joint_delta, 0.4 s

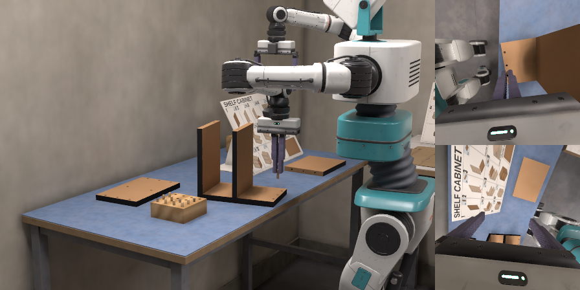R joints 119 47 -101 94 110 -99 -43, 466 -251 325, 0 0 -100, -100 0 0, 128. L joints 91 26 -104 121 85 -79 11, 328 67 101, 0 1 -100, 100 9 0, 6. Torso joints 377. Base. Camera -392 1943 605, 44 -88 -21, -89 -45 0

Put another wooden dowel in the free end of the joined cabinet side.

R497502499504498504501500 L450418469428448535526494 T503 B500500500
